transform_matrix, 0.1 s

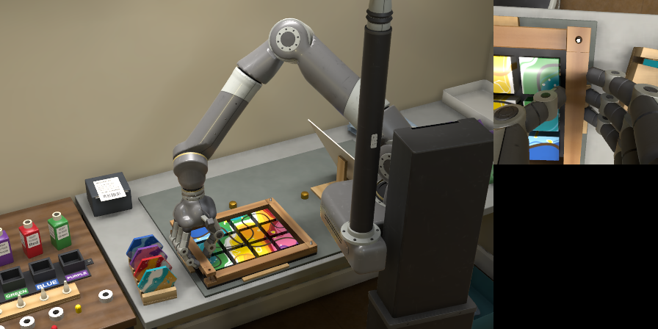R 284 464 69, -11 -1 -99, -18 98 1, 20, tips 0 -23 176, 30 21 178, 0 20 179, -30 20 178. Base. Camera -1338 772 1363, 82 -23 -52, -27 -96 -1
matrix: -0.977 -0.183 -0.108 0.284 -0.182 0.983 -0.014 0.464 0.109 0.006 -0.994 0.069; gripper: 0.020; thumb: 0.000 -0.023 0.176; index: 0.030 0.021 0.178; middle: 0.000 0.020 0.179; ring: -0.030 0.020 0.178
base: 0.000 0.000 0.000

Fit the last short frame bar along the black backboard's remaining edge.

matrix: -0.978 -0.183 -0.101 0.284 -0.182 0.983 -0.017 0.464 0.102 0.002 -0.995 0.065; gripper: 0.006; thumb: 0.000 -0.004 0.167; index: 0.030 0.010 0.174; middle: 0.000 0.009 0.174; ring: -0.030 0.010 0.174
